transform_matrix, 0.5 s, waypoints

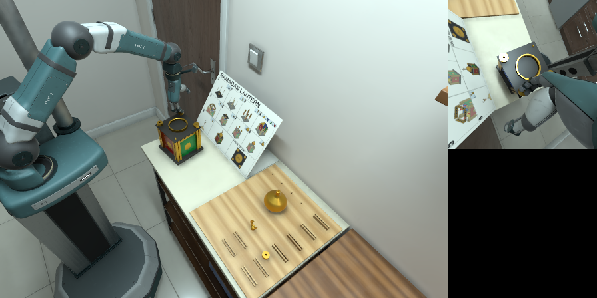R 66 611 203, -14 58 -81, 18 -78 -59, 75, tips 15 3 124, 25 92 126, 7 94 126. Base. Camera 826 -14 943, -43 52 -73, 75 66 3
matrix: 0.973 0.184 -0.139 0.066 0.231 -0.784 0.577 0.611 -0.003 -0.593 -0.805 0.203; gripper: 0.075; thumb: 0.015 0.003 0.124; index: 0.025 0.092 0.126; middle: 0.007 0.094 0.126
base: 0.000 0.000 0.000

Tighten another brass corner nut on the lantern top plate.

matrix: 0.975 0.180 -0.133 0.066 0.224 -0.776 0.590 0.614 0.002 -0.605 -0.796 0.194; gripper: 0.037; thumb: 0.015 0.019 0.124; index: 0.024 0.075 0.125; middle: 0.007 0.075 0.125
